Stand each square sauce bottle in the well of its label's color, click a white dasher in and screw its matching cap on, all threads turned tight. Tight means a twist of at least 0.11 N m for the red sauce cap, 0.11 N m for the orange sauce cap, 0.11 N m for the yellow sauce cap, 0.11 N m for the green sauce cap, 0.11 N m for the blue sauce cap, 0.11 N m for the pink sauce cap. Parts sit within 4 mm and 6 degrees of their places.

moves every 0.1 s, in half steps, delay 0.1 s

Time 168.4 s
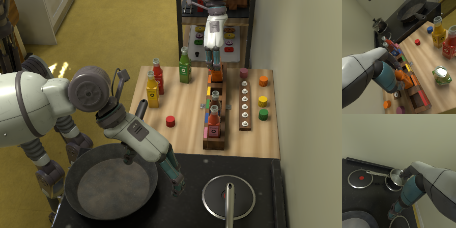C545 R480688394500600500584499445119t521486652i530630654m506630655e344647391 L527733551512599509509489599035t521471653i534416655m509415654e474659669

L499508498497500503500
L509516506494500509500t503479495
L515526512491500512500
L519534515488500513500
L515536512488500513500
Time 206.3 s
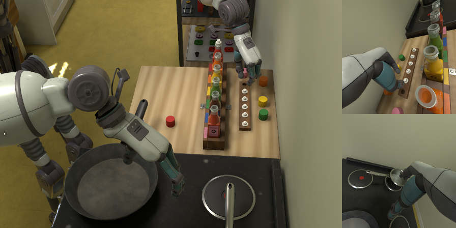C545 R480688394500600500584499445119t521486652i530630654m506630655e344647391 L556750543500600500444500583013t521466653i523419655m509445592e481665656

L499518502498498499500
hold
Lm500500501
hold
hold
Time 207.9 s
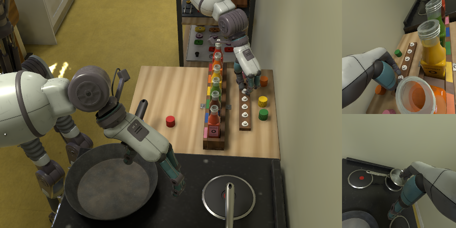C545 R480688394500600500584499445119t521486652i530630654m506630655e344647391 L557760542500600499443501582005t522461653i524425655m509446593e482670653

Lt500497500i501505500
Lt500496500i501506500
Lt500496500i501507500
L499504504t500501500i501508499
L499478504t500497499i501506498e501484504
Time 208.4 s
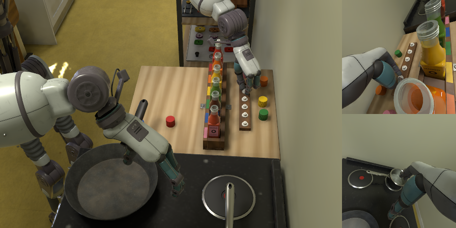C545 R480688394500600500584500445119t521486652i530630654m506630655e344647391 L557760542501600500443501582001t522458654i524428656m509446593e482670653

L499444502t500493498i501508497m500500497e499472512
L500402500t501487496i501509496m500501496e495462519
L491386502t501488497e492462523
L486378505t501491497i501508497m500500496e488460528
L479382509t502490498i502510497m500500496e488462530
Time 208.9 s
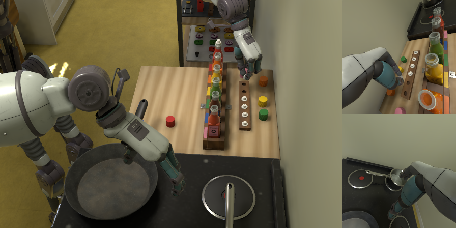C545 R480688394501600500584499445119t521486652i530630654m506630655e344647391 L556739543501600500443501582000t521457653i524430655m509446589e481663657

L466392518t502489497i502511496m500500496e481464539
L448404523i502512496m500500496e473468547
L425436534m500500496
L406474541m500500496
L416506538m500500496
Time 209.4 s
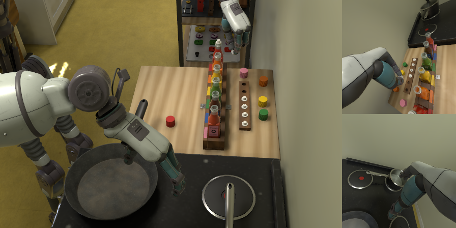C545 R480688394501600500584499445119t521486652i530630654m506630655e344647391 L542716549502600500443501582000t521457653i525431655m509446583e474654669

L443516526
L472516511m500499498
Lt502490497i502510497m500498499
Lt501494498i501507498
Lt501496499i500505499m500500501
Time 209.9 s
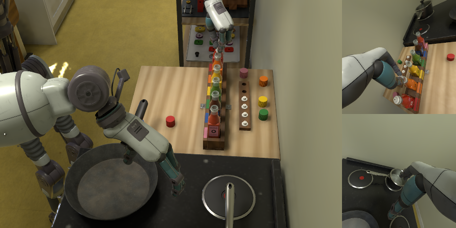C545 R480688394500600500584499445119t521486652i530630654m506630655e344647391 L531718553501600501443500582000t522456653i525430655m509444579e467654677

Li500506498
Lm500501502
L499500502
L498500501
hold
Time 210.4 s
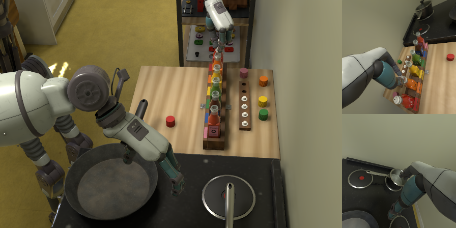C545 R480688394500600500584499445119t521486652i530630654m506630655e344647391 L531718553501600501443500582000t522458653i524430655m509445581e467654677

hold
hold
L500504500498500499500t501493498
L499508498496500499500
L498514499496500499500i501506498
L498516499m500499499
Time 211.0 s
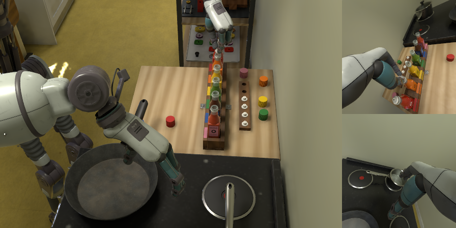C545 R480688394500600500584499445119t521486652i530630654m506630655e344647391 L531719553501600499443502582000t522457653i524430655m509445581e467654678

L500520500
L501522498
L500524500
L499530502t501492498i501507498
L501534502t501491498i501509498m500500499
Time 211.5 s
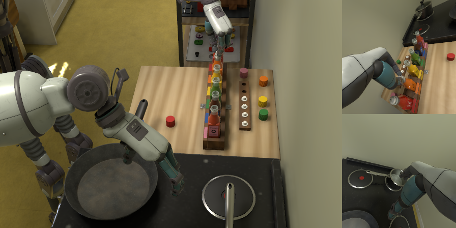C545 R480688394501600500584499445119t521486652i530630654m506630655e344647391 L530723553502600498443503582000t521457653i524431655m509444580e466654678

L502534501t501490497i502511496
L502536501t501489497i502512496
L502534501t501487496i502513495
L501522502t502486496
L501512502i502513495
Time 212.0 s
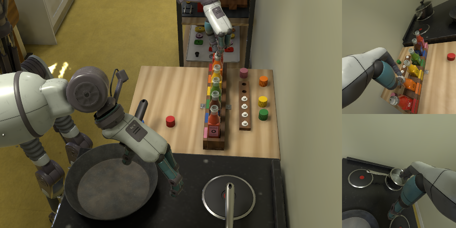C545 R479688394500600500584500445119t521486652i530630654m506630655e344647391 L530723553502600498443503582000t521457653i525432655m509444579e467655678

L502500501
L502490501
L500490500
Lt502489497i502511496
Lt502487497i502513496
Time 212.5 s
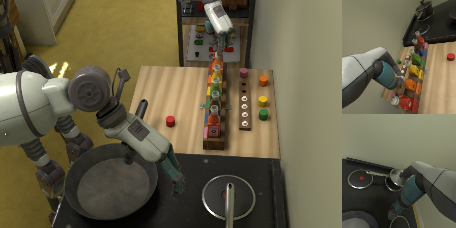C545 R480688394500600500584499445119t521486652i530630654m506630655e344647391 L531722553501600498443502582000t521457653i525432655m509444579e466655678

Lt502486496
hold
Lt501490497i502511496
L500506500t501497499i501504499
L499510502t500501500i500499500
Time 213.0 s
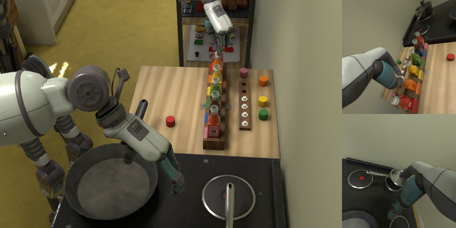C545 R480688394500600500584499445119t521486652i530630654m506630655e344647391 L531721553502600498443502582000t521457653i525431655m509444579e466654678

hold
Lt500501500i499499500
Li499499500
L502498499t500503500i499497500
L505474495t501507500i499490499m500501503
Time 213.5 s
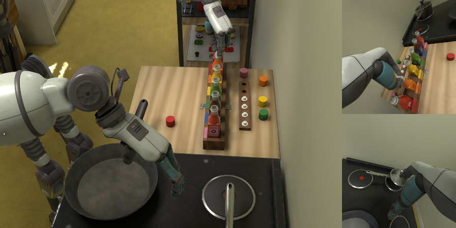C545 R480688394500600500584499445119t521486652i530630654m506630655e344647391 L530722553502600498443502582002t521459653i524430655m509444579e466655678

L516454488t501509500i499487499m500502505e511486489
L541464461t500505500i499491500m500501509
L569494436t500501500i499497500m500500508
L582534426t500498500
L578562432502500501500i500501500m499500503
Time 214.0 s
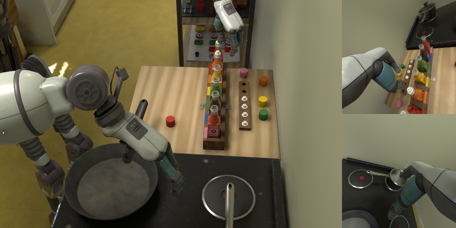C545 R480687394501600499584499445119t521486652i530630654m506630655e344647391 L541716544501600498443502582015t521467653i523418655m509446589e473654670

L561586448m499500503
L543598462501500498500e530532440
L527610478501500498500m500500502e519534453
L516612486e512536464
L508602494m500500501
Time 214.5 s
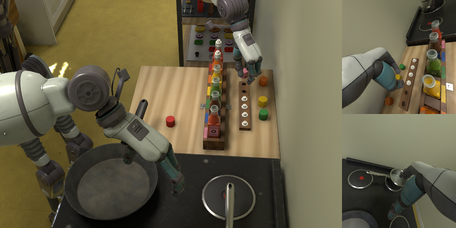C545 R480687394501600499584499445119t521486652i530630654m506630655e344647391 L554740533500600500444500583013t521465653i523418655m508446592e484662652

L503584497
L502544501
L499516502
hold
hold
